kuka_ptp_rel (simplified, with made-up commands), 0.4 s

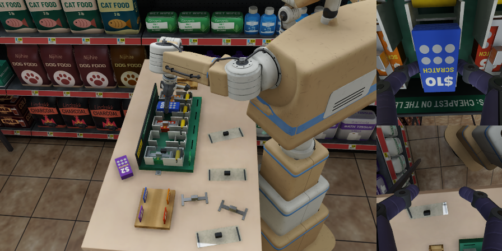R joints 102 25 -111 118 -70 2 47, 326 -189 177, 0 0 -100, -70 71 1, 54, tips 0 -36 146, 0 35 146. L joints 83 25 -110 66 -68 -6 96, 476 314 74, 9 13 -99, -79 61 1, 42, tips 0 29 146, 0 -30 146. Torso joints 637. Base. Camera -501 733 1051, 61 -32 -72, -52 -85 -6

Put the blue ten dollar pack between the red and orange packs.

R: GRIP(54.1)
L: PTP_REL {A1 -1.34, A2 -0.24, A3 -0.16, A4 -1.20, A5 1.59, A6 -0.36, A7 -0.78}
L: GRIP(27.4)
